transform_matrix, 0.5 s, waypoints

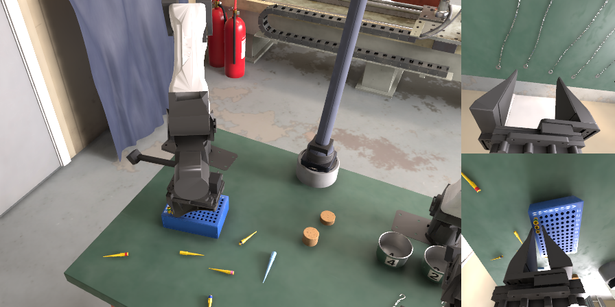R 296 -207 57, 0 0 -100, -97 -23 0, 17. L 398 296 120, -2 2 -100, 4 100 2, 75. Camera 767 165 730, -67 -35 -66, -46 89 0
right matrix: 0.229 -0.973 -0.004 0.296 -0.973 -0.229 0.005 -0.207 -0.005 0.003 -1.000 0.057; gripper: 0.017
left matrix: -0.999 0.043 -0.023 0.398 0.042 0.999 0.021 0.296 0.024 0.020 -1.000 0.120; gripper: 0.075

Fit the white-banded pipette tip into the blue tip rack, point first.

right matrix: 0.229 -0.973 -0.006 0.296 -0.973 -0.229 0.002 -0.208 -0.003 0.005 -1.000 0.091; gripper: 0.043
left matrix: -0.999 0.043 -0.023 0.398 0.043 0.999 0.021 0.296 0.024 0.020 -1.000 0.120
